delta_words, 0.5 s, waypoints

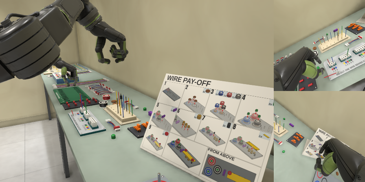R -80 97 747, 0 100 0, 90 0 44, 7, tips 17 31 107, 18 62 108, 7 44 74, -10 40 66, -21 39 60. L -369 255 1236, 9 96 -25, -92 -2 -40, 7, tips 15 -31 124, 15 -64 126, 7 -44 74, -10 -40 66, -21 -39 60. Base. Camera 424, -1 24 97, 100 5 0

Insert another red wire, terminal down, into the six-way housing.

R right 1 down 1 tipaway 0 open 1t500500500i500500500m500500499r500500500l500500500 L left 20 down 116 away 22 tipnear 19 cw 4 tipright 7 open 1t500500500i500500500m500500499r500500500l500500500 B500500500
